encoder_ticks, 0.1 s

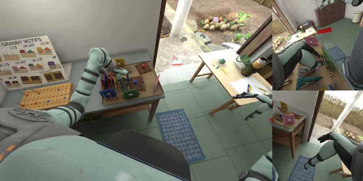R joints 19 22 32 108 110 -138 42, 421 -339 175, -15 40 -91, 94 34 0, 81, tips 13 -10 103, 18 89 104, 3 90 105. L joints 21 25 5 101 117 -130 24, 402 216 121, -39 -23 -89, -57 82 4, 6, tips 13 -26 105, 13 -53 105, 6 -36 62. Torso joints 284. Base. Head 20 54. Camera 104 24 617, 48 20 -85, 34 -94 -3
2268,2301,2410,3281,3301,483,2529,81,13,-10,103,18,89,104,3,90,105,2288,2335,2104,3197,3382,566,2325,6,13,-26,105,13,-53,105,6,-36,62,284,0,0,2048,2274,2662

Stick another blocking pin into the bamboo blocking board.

2267,2302,2410,3283,3303,483,2530,81,13,-10,103,18,89,104,3,90,105,2285,2306,2104,3175,3365,567,2274,6,13,-26,105,12,-53,105,6,-36,62,283,0,0,2048,2274,2662
